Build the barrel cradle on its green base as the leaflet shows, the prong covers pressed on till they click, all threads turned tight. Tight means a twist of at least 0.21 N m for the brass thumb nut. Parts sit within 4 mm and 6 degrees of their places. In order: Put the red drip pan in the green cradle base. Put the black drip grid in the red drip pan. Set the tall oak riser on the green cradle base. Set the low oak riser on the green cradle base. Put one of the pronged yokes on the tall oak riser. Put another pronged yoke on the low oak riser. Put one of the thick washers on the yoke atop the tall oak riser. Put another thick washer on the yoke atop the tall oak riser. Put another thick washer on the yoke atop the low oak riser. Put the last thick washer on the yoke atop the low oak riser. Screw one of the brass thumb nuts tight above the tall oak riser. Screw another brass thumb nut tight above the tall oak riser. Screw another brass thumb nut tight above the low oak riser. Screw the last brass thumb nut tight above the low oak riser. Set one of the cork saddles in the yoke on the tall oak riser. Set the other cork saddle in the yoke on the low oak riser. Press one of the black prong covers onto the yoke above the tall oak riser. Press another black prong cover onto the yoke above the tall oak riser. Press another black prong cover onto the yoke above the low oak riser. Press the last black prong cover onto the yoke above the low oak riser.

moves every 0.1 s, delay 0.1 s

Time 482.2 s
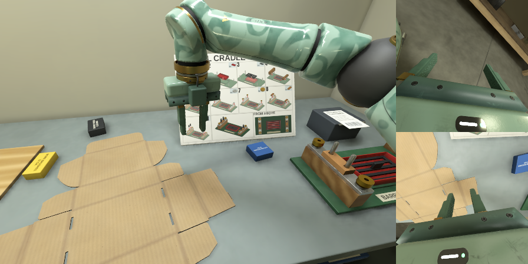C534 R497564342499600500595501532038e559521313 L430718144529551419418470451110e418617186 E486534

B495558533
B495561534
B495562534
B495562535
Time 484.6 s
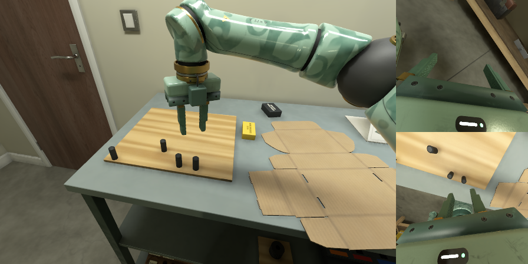C534 R497564342499600500595501532036e563521313 L431718144530551419418470451110e420617188 E486534

R505515502
R505526501
R503536501500499500500
R501539500
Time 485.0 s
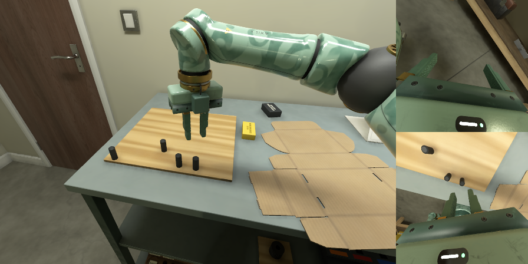C534 R499572343499600500595501532028e566527315 L430718144530551419418470451110e420617188 E486534

R500532499
R500519499
R501508499
hold
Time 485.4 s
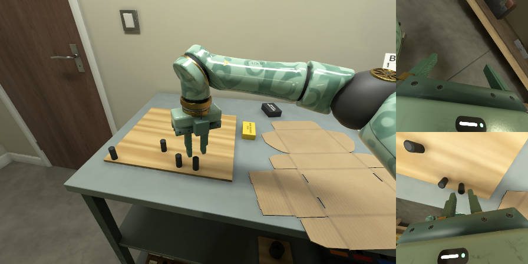C534 R499583343499600500595501532028e567533316 L430718144529551419418470451110e420617188 E486534

R500500500
hold
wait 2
R500503499
R499507499
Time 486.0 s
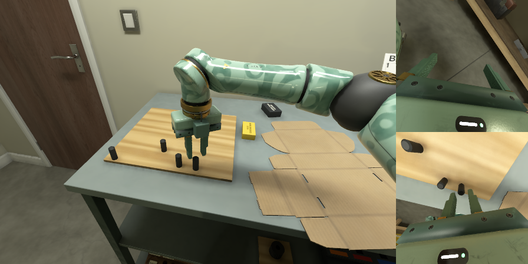C534 R499584343499600500595501532028e567533316 L430718144529551419418470451110e420617188 E486534

R498512500
R498515500
R499516500
R500514499
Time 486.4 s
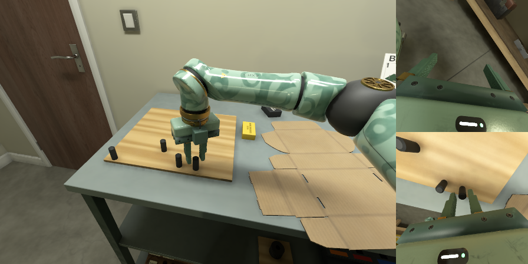C534 R498590343499600500595501532028e566536316 L431718144530551419418470451110e420617188 E486534

R501510499
R500506500
hold
hold
